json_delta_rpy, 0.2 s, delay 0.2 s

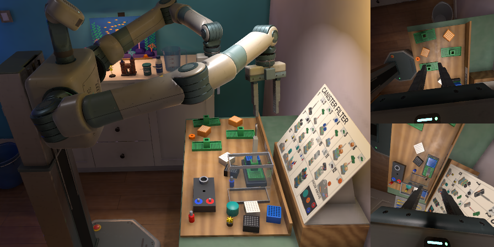R 741 -45 1103, 5 -20 -98, 97 24 0, 63. L 566 241 1050, 0 0 -100, 100 1 0, 38. Base. Camera 513 -1119 1720, -5 85 -52, 100 2 -5

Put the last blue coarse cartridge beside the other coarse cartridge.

{"right": {"position": {"x": 16.9, "y": -28.6, "z": -17.5}, "rotation": {"roll": 1.5, "pitch": 0.8, "yaw": 8.5}}}
